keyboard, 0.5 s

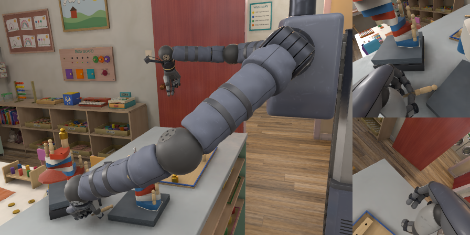R -47 257 1424, -2 100 -9, 20 10 97, 30, tips 15 25 125, 24 70 125, 6 69 125, -10 41 65, -22 39 59. L -278 519 774, 28 91 32, 75 0 -66, 0, tips 18 -36 106, 19 -53 108, 6 -44 69, -10 -41 61, -21 -40 55. Base. Camera 541, -1 26 96, 100 5 0

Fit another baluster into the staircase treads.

L> a8 r17 s7
